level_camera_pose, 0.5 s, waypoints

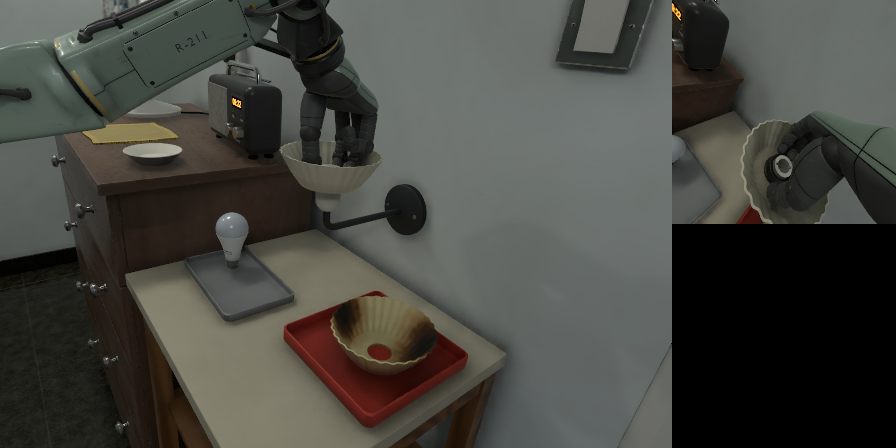R 5 174 601, 0 100 0, 59 0 81, 48, tips 20 22 149, 31 90 150, 8 90 150, -14 49 80. Camera 421, 3 40 91, 100 -9 0
R501544400500600500559500581048t500500500i500500500m500500500r500500500

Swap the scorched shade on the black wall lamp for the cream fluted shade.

R501544400500600500559500580036t500508500i500493500m500493500
